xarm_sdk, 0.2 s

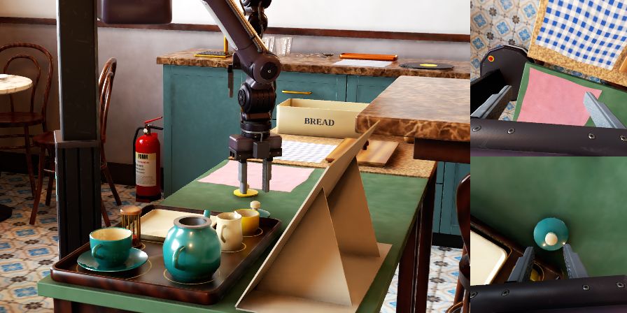R 258 -446 78, 0 1 -100, 99 11 0, 44. L 402 105 203, 0 0 -100, 93 -37 0, 110. Base. Camera -216 -2091 557, 24 94 -23, 97 -25 1
right.set_servo_cartesian([257.6, -446.2, 77.6, 179.9, -0.4, 96.5])
right.set_gripper_position(338)
left.set_servo_cartesian([401.7, 105.1, 202.8, -179.8, 0.1, 68.6])
left.set_gripper_position(850)
base.move(0.0, 0.0, 0.0)

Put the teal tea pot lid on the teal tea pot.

right.set_servo_cartesian([261.3, -439.3, 75.7, 180.0, -0.5, 96.5])
left.set_servo_cartesian([401.5, 105.0, 202.9, -179.9, 0.1, 68.6])
base.move(-0.1, 0.1, 0.0)
